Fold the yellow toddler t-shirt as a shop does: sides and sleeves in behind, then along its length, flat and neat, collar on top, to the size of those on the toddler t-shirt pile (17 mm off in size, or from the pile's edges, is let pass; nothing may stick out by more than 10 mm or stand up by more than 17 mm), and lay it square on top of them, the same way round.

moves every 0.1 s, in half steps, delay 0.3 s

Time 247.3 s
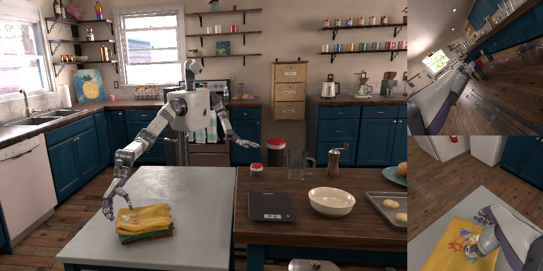C515 R413642497543582463411533469068t515505624i521588625m504588625r487589622l473591609e421599606 L582675746534587463434550557029t556396574i527357597m505346602r482355597l460377585e536604848

R504478509499492514500
R506482511499486514500t500504500i500498500r500498500l500498500
R505482515499480516500t500502500m500499500r500499500
R505482517499476516500t500504500i500497500r500498500
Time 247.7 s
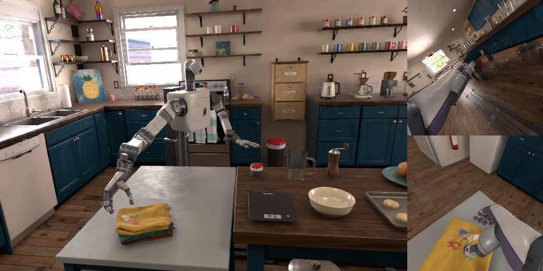C515 R414636499535586464408524468068t515505624i521588625m504588625r487589622l473591609e417598607 L582675746534587463434550557029t556396574i527357597m505346602r482355597l460377585e536604848

R505482519499470518500t500501500i500499500m500498500
R505484517499466518500t500503500i500498500m500499500r500498500l500498501
R507486519499462518500t500501500m500498500
R507484519499462518500t500503500i500498500m500499500r500498500l500498500
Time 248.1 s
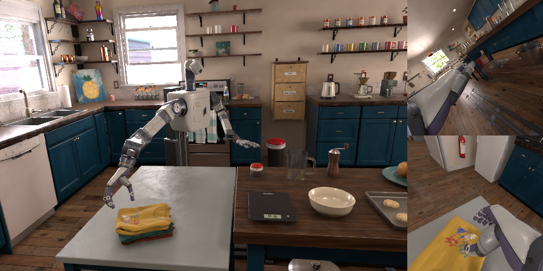C515 R415632501530590468411514457064t515508624i521586625m504587625r487587622l473589609e412599610 L582675746534587463434550557029t556396574i527357597m505346602r482355597l460377585e536604848

R507486519499462516500t500508500i500496500m500498500
R505488517499462516500t500502500i500498500m500499500r500498500l500498500
R505490517499462516500t500507500i500495500m500497500l500499500
R505490517497464514500t500498500i500499500m500497500r500498500l500498500
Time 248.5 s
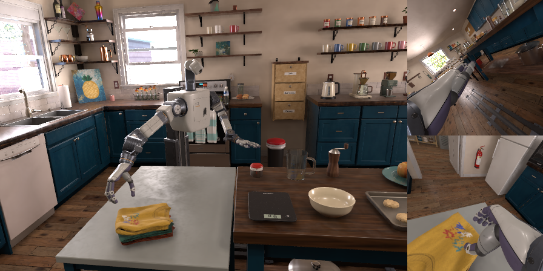C515 R416630505526593473421504439060t515510624i521584625m504586625r488585622l473587610e405600615 L582675746534587463434550557029t556396574i527357597m505346602r482355597l460377585e536604848

R505490515498468512500
R504492513500474510500t500497500m500498500r500498500l500498500
R504494511500480510500
R503496507499486506500
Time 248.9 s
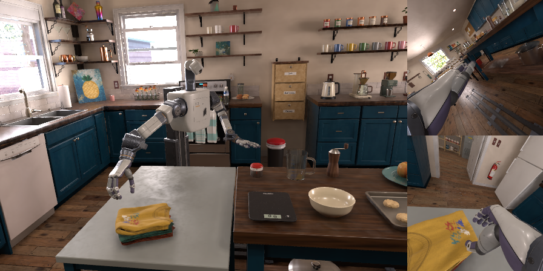C515 R417627509521595479442495419050t515516624i521580625m504583625r488583622l473585609e402603618 L582675746534587463434550557029t556396574i527357597m505346602r482355597l460377585e536604848

hold
R500498500500498500500
hold
R500500500
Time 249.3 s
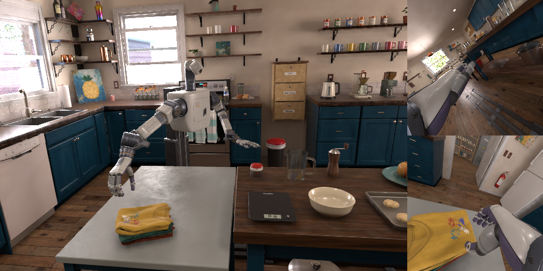C515 R417626512518597481455491411053t515513624i521581625m504581625r488581622l473583609e400604620 L582675746534587463434550557029t556396574i527357597m505346602r482355597l460377585e536604848

hold
R506502499498496502500e495496503
R514506499495492503500
R523508496491488504500
R527512495489486506500
R533512496486484508500
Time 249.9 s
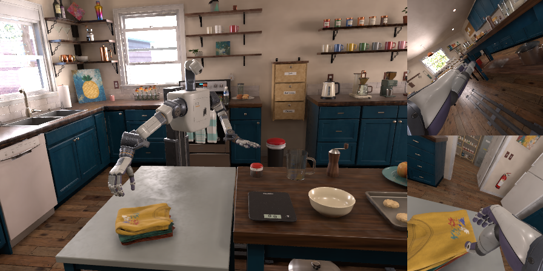C515 R418626511518597481457491410053t515513624i521581625m504581625r488581622l473583609e400604621 L582675746534587463434550557029t556396574i527357597m505346602r482355597l460377585e536604848

R538514495486482510500
R540512495484478509500
R542514493484476511500
R542516493482476511500
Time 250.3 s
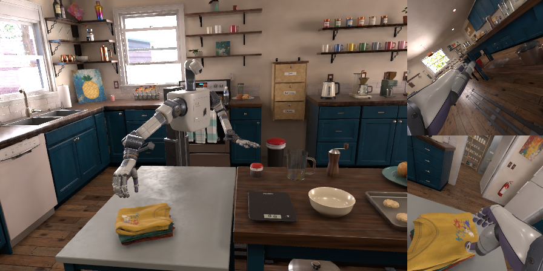C515 R423628510516596476466483408053t515513624i521581625m504581625r488581622l473583609e399606622 L582675746534587463434550557029t556396574i527357597m505346602r482355597l460377585e536604848

R546516492482476511500
R544516492482478509500
R542516493484478509500
R540516495484478509500
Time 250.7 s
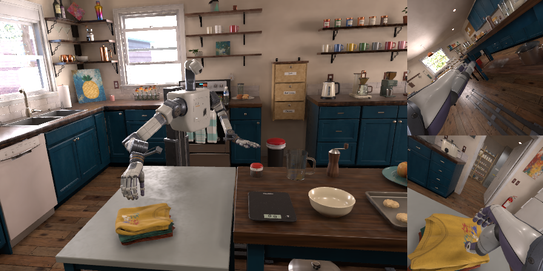C515 R431630509513594468482470406053t515513624i521581625m504581625r488581622l473583609e400608624 L582675746534587463434550557029t556396574i527357597m505346602r482355597l460377585e536604848

R538514495484478509500
R534512494486482508500
R530510493488484508500
R525508496491486506500e499494496
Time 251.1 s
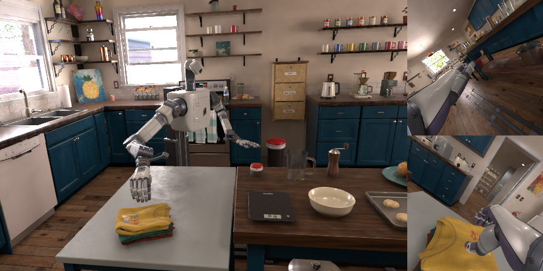C515 R438633507512591460497460408053t515513624i521581625m504581625r488581622l473583609e400610624 L582675746534587463434550557029t556396574i527357597m505346602r482355597l460377585e536604848

R519506497491490504500e498496498
R510504500
R504502499498498500500
hold
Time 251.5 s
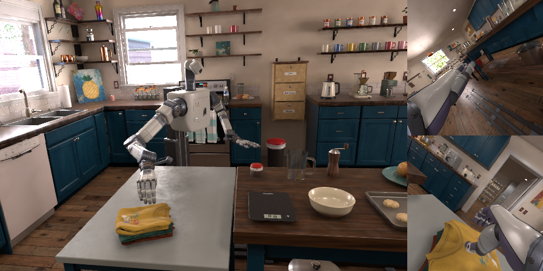C515 R446635506512587453512452413053t515513624i521581625m504581625r488581622l473583609e401611624 L582675746534587463434550557029t556396574i527357597m505346602r482355597l460377585e536604848

hold
hold
Rt504502501i500503500
Rt529518498i501516499m500512502r500504500l500501500
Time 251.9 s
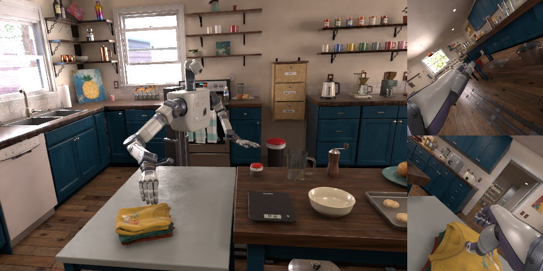C515 R447636505512586451514450415053t515513624i521581625m504581625r488581622l473583609e401610624 L582675746534587463434550557029t556396574i527357597m505346602r482355597l460377585e536604848

Rt550540486i503537492m500537499r499517500l497508498
Rt549561468i505548481m500558487r497539494l492522491
Rt520568456i505543475m500556476r496553480l490531484
Rt488556462r496543477l491528482
Rt487529478i501511490m500514489l495515488
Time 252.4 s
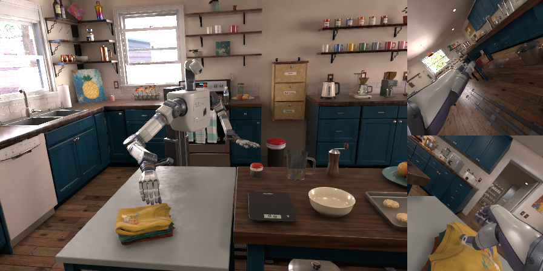C515 R447636505512587451514450415053t544529623i522598624m504595627r487587622l472585609e401610624 L582675746534587463434550557029t556396574i527357597m505346602r482355597l460377585e536604848

Rt487512492i500505495m500505495r499509491l498506494
Rl499505495
R500506500t496502500
R500514500
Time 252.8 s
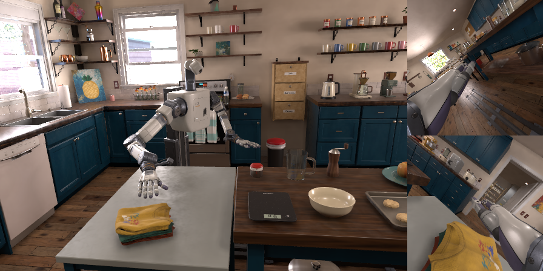C515 R447636505513586451514450415031t561600576i527641600m504651604r483641601l461618591e401610624 L582675746534587463434550557029t556396574i527357597m505346602r482355597l460377585e536604848

R500526500l500501498
R500536500l500501498
R500544500
R500550500l499501498
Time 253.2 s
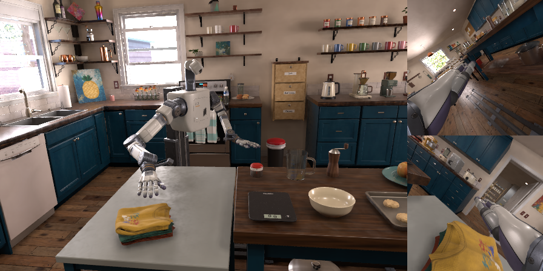C515 R447636505512587451514450415030t556604575i526643597m504653602r483645597l460623586e401611624 L582675746534587463434550557029t556396574i527357597m505346602r482355597l460377585e536604848

R500554500
R500554500
R500552500l500502498
R500546500
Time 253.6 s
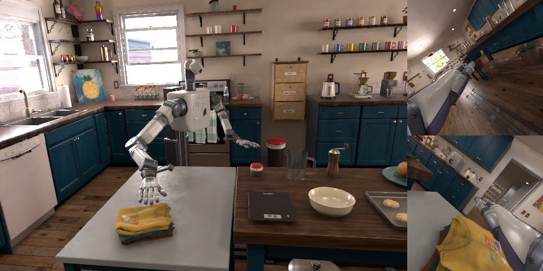C515 R447645505512587452514450415030t556604575i526643597m504653602r482645597l461622587e403615625 L582675746534587463434550557029t556396574i527357597m505346602r482355597l460377585e536604848

R500542500l500502497
R500534500
R500522500l500501498
Rl500502498
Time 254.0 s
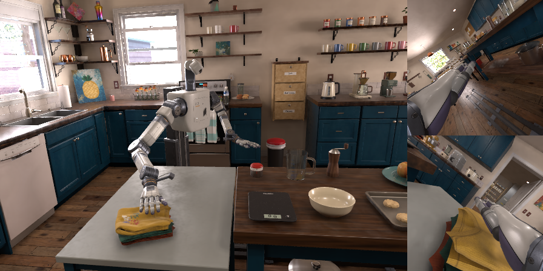C515 R447655505513587451515450415030t556604575i526643597m504653602r482645597l460622586e406619626 L582675746534587463434550557029t556396574i527357597m505346602r482355597l460377585e536604848

hold
hold
Rl499501498
R500500500
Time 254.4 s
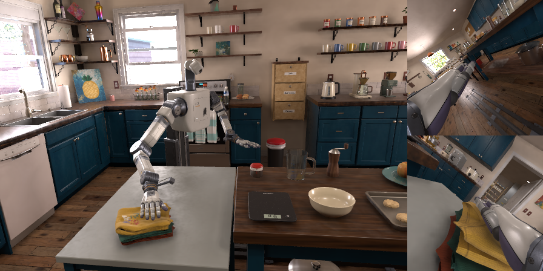C515 R447660505512587451514450415030t556604575i526643597m504653602r482645597l461622587e408621626 L582675746534587463434550557029t556396574i527357597m505346602r482355597l460377585e536604848

R500504500
R500512500l500501499
R500518500
R500522500l500502498
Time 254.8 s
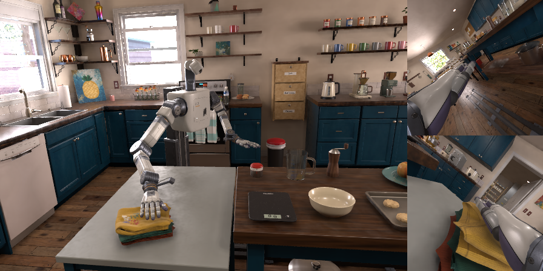C515 R447660505513587451514450415030t556604575i526643597m504653602r482645597l460622586e408621626 L582675746534587463434550557029t556396574i527357597m505346602r482355597l460377585e536604848

R500522500l500502498
R500522500
R500518500
R500516500
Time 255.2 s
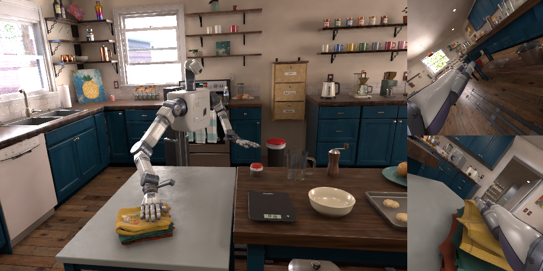C515 R447663505513587451514450415030t556604575i526643597m504653602r482645597l460623585e409622626 L582675746534587463434550557029t556396574i527357597m505346602r482355597l460377585e536604848

R500512500l500499500
R498512500
R500512500l500499501
R500512500
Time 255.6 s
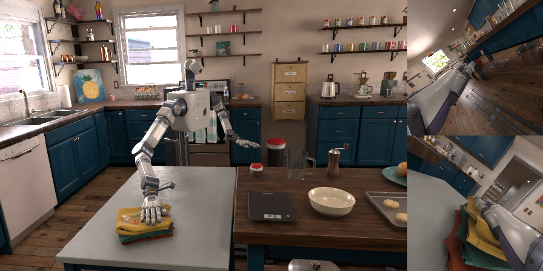C515 R447667505513586451514450415030t556604575i526643597m504653602r482645597l460624584e411623626 L582675746534587463434550557029t556396574i527357597m505346602r482355597l460377585e536604848

R500510500t499500499
R498508500
R498508502500498500500t500500499 L500500498
Rt501500500
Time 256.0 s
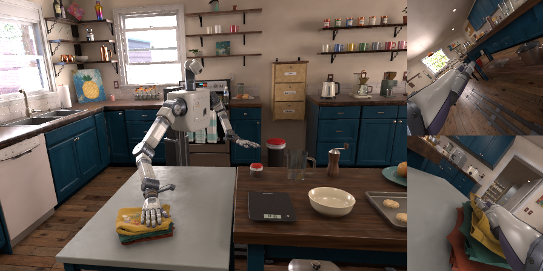C515 R447669505513587451515450415030t556604575i526644597m504653602r483645597l460623584e412624626 L582675746534587463434550557029t556396574i527357597m505346602r482355597l460377585e536604848

R497506504500496500500l500499501
R497506506500494500500i501500500
R497506508500492500500
R497506508500492500500
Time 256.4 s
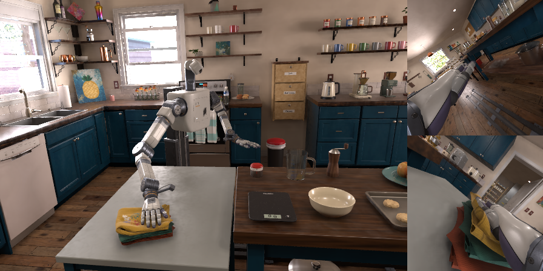C515 R447669505513586451515450415030t555604574i526644597m504653602r483645597l460623585e411623626 L582675746534586463434550557029t556396574i527357597m505346602r482355597l460377585e536604848

R496506509500492500500
R494506509500492500500i500499501
R495506507500492500500
R495506507500494500500
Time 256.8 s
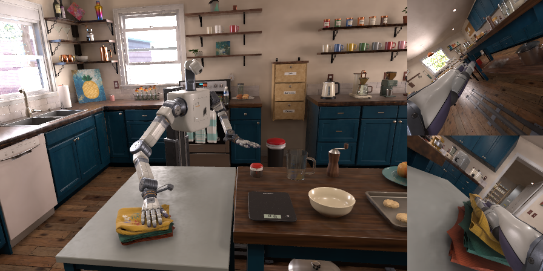C515 R447669506515587452519450416030t555604574i527644596m504653602r483645597l460623585e408620625 L582675746534586463434550557029t556396574i527357597m505346602r482355597l460377585e536604848

R497506506500494500500
R497506506
Rt501500501l500499501
hold
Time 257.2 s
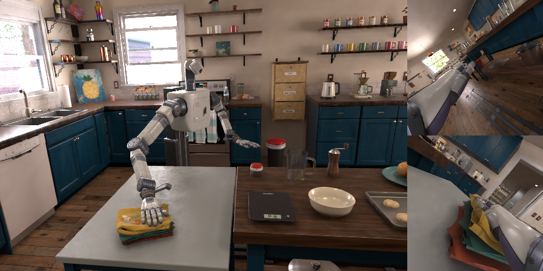C515 R446669508517587453523450416029t555604574i527643597m504653602r483645597l460623585e405615624 L582675746534586463434550557029t556396574i527357597m505346602r482355597l460377585e536604848

hold
Rt500500501
hold
hold
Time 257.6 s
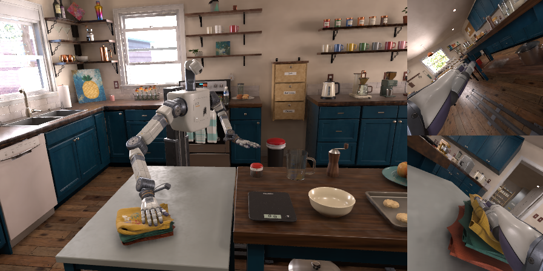C515 R446669508518587453525450417030t557604574i527643597m504653602r483645597l460623585e404614624 L582675746534586463434550557029t556396574i527357597m505346602r482355597l460377585e536604848

Rt499501499
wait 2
R500500502i500500499
R500492500
R500484500t501500500
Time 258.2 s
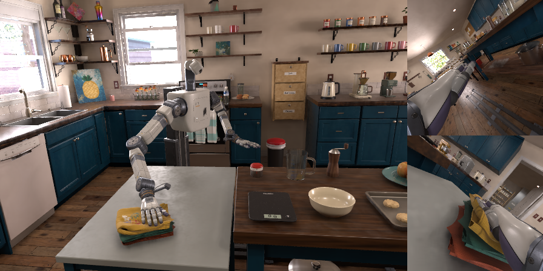C515 R446669508518587453525450417029t556604574i527643597m504653602r483645597l460623585e404614623 L582675746534586463434550557029t556396574i527357597m505346602r482355597l460377585e536604848

R500476500
R500472500t501499500i500500501
R500468500t497501500l500501500
R498466500
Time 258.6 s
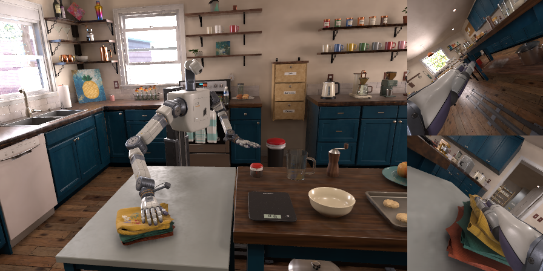C515 R446668508518587453525450417029t556604574i527643596m504653602r483645597l460622586e403613624 L582675746534587463434550557029t556396574i527357597m505346602r482355597l460377585e536604848

R496462499t495502500
R492456497t501500500l500500499
R491456496l500501498
R491460496l500500499
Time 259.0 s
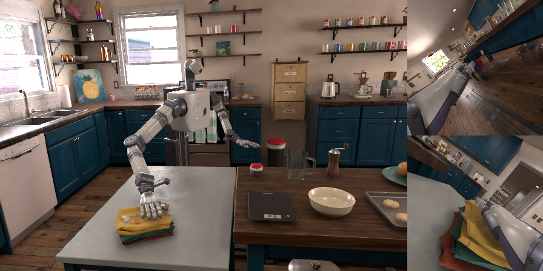C515 R446662509518587453525450417029t555604574i527643597m504653602r483645597l460623585e401611624 L582675746534587463434550557029t556396574i527357597m505346602r482355597l460377585e536604848

R492470497t501499500
R496484497l500499501
Rt500500501
hold
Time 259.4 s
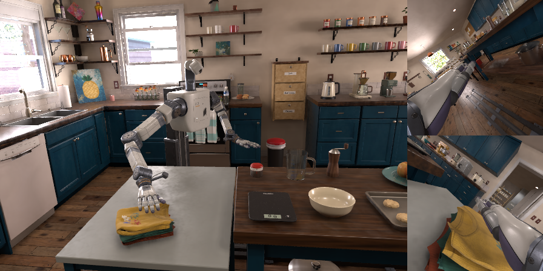C515 R444653508518586453525450417029t556604574i527643597m504653602r483645597l460623584e397605624 L582675746534586463434550557029t556396574i527357597m505346602r482355597l460377585e536604848

hold
hold
Re502506502
R498500500e505520507
Re510534512
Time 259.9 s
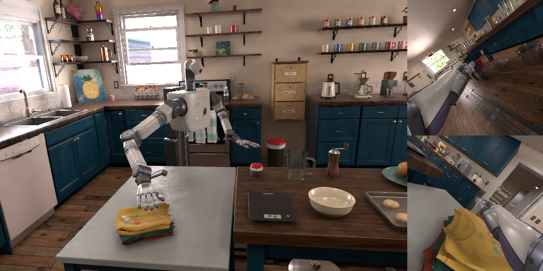C515 R444651507518587453525450417030t556604575i527643597m504653602r483645597l460623585e396603623 L582675746534587463434550557029t556396574i527357597m505346602r482355597l460377585e536604848

Re514544515
Re519548516
Re525552517
R498498500e522542512
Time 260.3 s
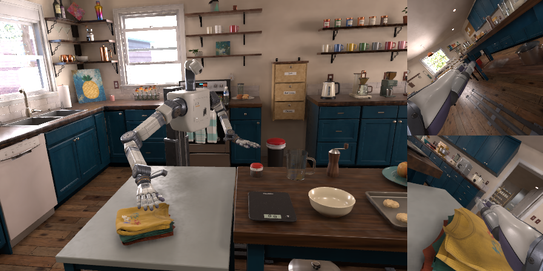C515 R443651508518587453525450417030t556604575i527643597m504653602r483645597l460623585e397607624 L582675746534587463434550557029t556396574i527357597m505346602r482355597l460377585e536604848

R492496499502500500500e509518504
R485488495e495492495
R477484492504500501500e487474492
R469482490506500503500e486468489
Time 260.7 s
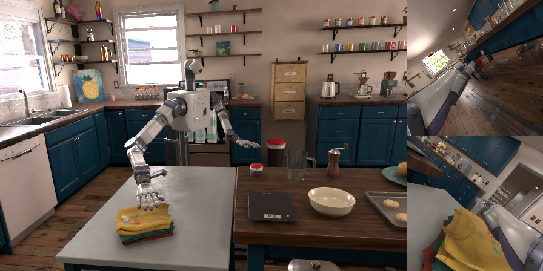C515 R443651508518587453525450417030t556604575i527643597m504653602r483645597l460623585e402616627 L582675746534587463434550557029t556396574i527357597m505346602r482355597l460377585e536604848

R467478490508498503500
R465476490508498501500
R463476489508500501500
R461476491506500503500
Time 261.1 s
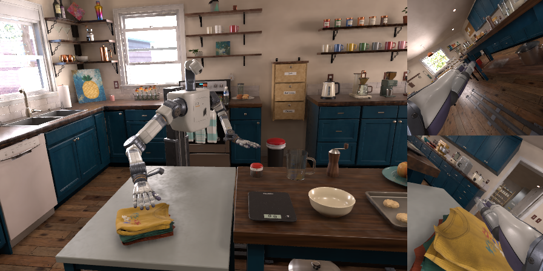C515 R439649506517588456525453416030t556604575i527643597m504653602r483645597l460623585e400613626 L582675746534587463434550557029t556396574i527357597m505346602r482355597l460377585e536604848

R463474489506500503500
R465476490506500503500
R467478490508500501500
R471484493506500501500
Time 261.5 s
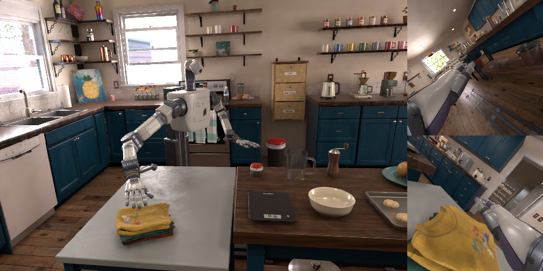C515 R432644505516590460526457414030t556604575i527643597m504653602r483645597l460623585e398606624 L582675746534587463434550557029t556396574i527357597m505346602r482355597l460377585e536604848

R477484494504500501500
R485492495
hold
R498500500
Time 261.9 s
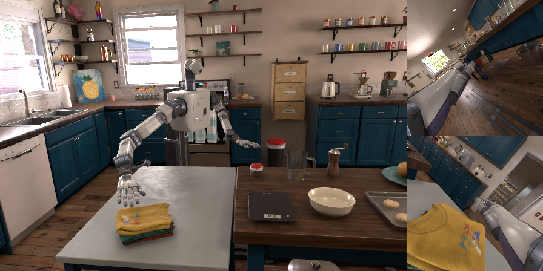C515 R426640503515592464527461412030t556604575i527643597m504653602r483645597l460623585e397602622 L582675746534586463434550557029t556396574i527357597m505346602r482355597l460377585e536604848

hold
hold
R500508500500502500500
R498518498498502500500
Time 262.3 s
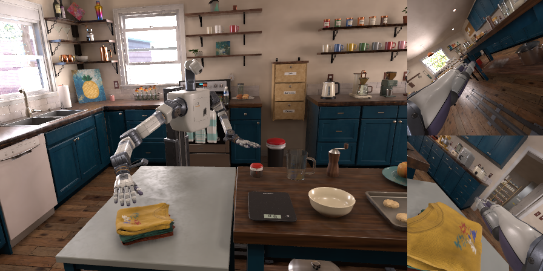C515 R423639502515592465527462412030t556604575i527643597m504653602r483645597l460623585e398601621 L582675746534587463434550557029t556396574i527357597m505346602r482355597l460377585e536604848

R496528497496504499500
R494532497494504499500
R492538497492506501500
R493542495492506501500
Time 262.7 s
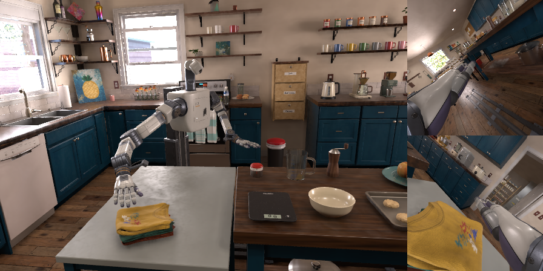C515 R423641502515592464526461412030t556604575i527643597m504653602r483645597l460623585e398602621 L582675746534587463434550557029t556396574i527357597m505346602r482355597l460377585e536604848

R493546495492506499500
R495546495492506499500
R494546497492506499500
R494542497492506499500
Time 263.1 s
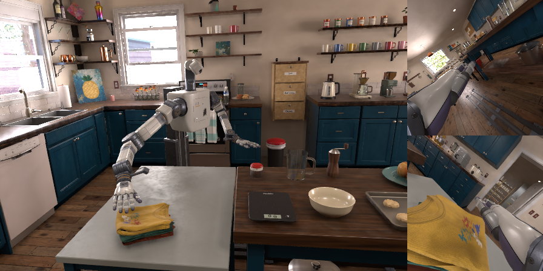C515 R422647501513590460523458413030t556604575i527643597m504653602r483645597l460623585e399607622 L582675746534587463434550557029t556396574i527357597m505346602r482355597l460377585e536604848

R494540497
R498534498496502499500
R498530500
R498526500
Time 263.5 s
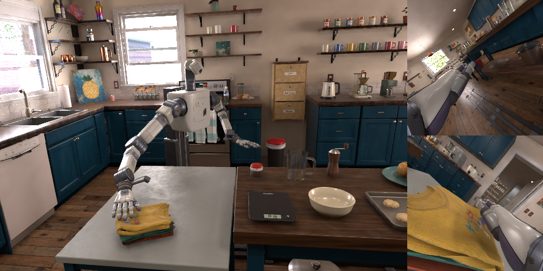C515 R421657500513588454519452414030t556604575i527643597m504653602r483645597l460623585e403613623 L582675746534587463434550557029t556396574i527357597m505346602r482355597l460377585e536604848

R498524500
R500522500
R502522500
R502518500
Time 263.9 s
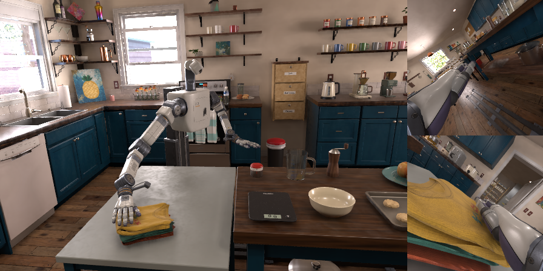C515 R420663500513587453519451415030t556604575i527643597m504653602r483645597l460623585e408617623 L582675746534587463434550557029t556396574i527357597m505346602r482355597l460377585e536604848

R500516500
R500514500
R500512500
R500514500
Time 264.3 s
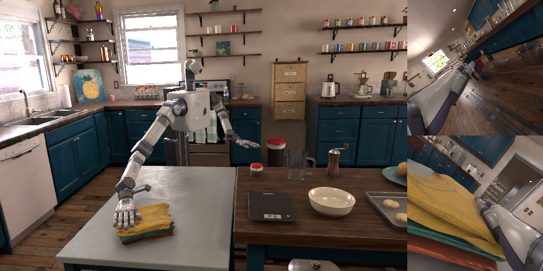C515 R421667500513587453519451415030t556604575i527643597m504653602r483645597l460623585e411619623 L582675746534587463434550557029t556396574i527357597m505346602r482355597l460377585e536604848

R500512500
R500510500t500500499
hold
R500508498r500500501
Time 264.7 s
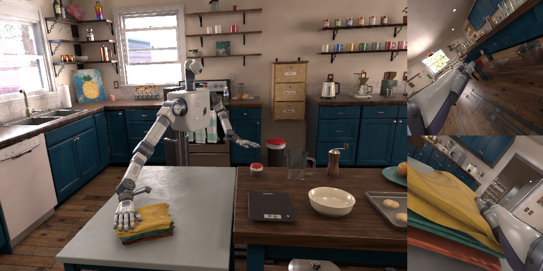C515 R421669500513587453519451415030t555604575i527643597m504653602r483645597l460623585e413620622 L582675746534586463434550557029t556396574i527357597m505346602r482355597l460377585e536604848

R503508496500498502500t501500500
R503506496500496502500
R505508497500494500500
Rr500499501
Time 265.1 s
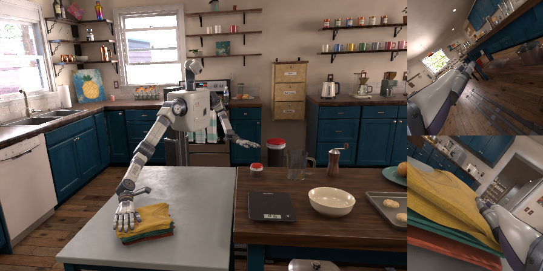C515 R421669500513587453519451415029t555604574i527643597m504653602r482646597l460623585e414620622 L582675746534586463434550557029t556396574i527357597m505346602r482355597l460377585e536604848

R503508496502496500500t500500501
R503506496r500499500
hold
hold
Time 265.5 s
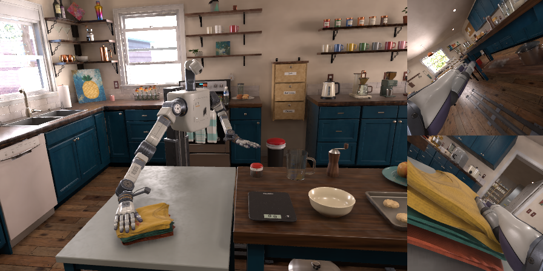C515 R421669499515587453521451415029t556604574i527643597m504653602r482645598l460623585e416620620 L582675746534586463434550557029t556396574i527357597m505346602r482355597l460377585e536604848

hold
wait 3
R500506498500500502500
hold
hold
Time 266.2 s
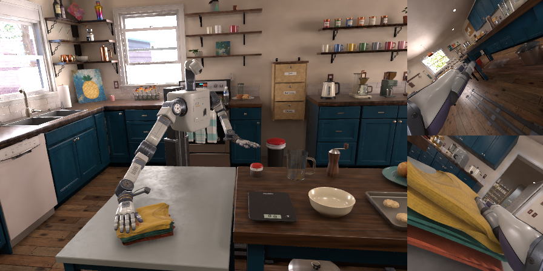C515 R421669499515587453522451416029t556604574i527643597m504653602r482645597l460623585e416619619 L582675746534586463434550557029t556396574i527357597m505346602r482355597l460377585e536604848

Rr500501500
hold
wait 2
Rt500499501r500501499
hold
